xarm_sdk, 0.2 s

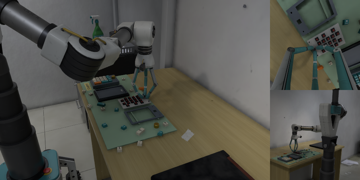R 582 -157 33, 0 0 -100, -49 87 0, 12, tips 0 -13 199, 11 6 200, -11 6 200. Base. Camera 222 -960 528, 32 82 -47, 93 -37 -2
arm.set_servo_cartesian([581.8, -157.2, 32.5, 180.0, -0.2, -150.4])
arm.set_gripper_position(60)
arm.move_thumb(0.0, -12.9, 199.3)
arm.move_index(10.6, 6.4, 199.6)
arm.move_middle(-10.7, 6.4, 199.7)
base.move(0.0, 0.0, 0.0)

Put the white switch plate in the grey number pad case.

arm.set_gripper_position(16)
arm.move_thumb(0.0, -10.3, 199.2)
arm.move_index(5.4, 3.0, 199.6)
arm.move_middle(-8.4, 5.1, 199.6)
base.move(0.0, -0.1, 0.0)
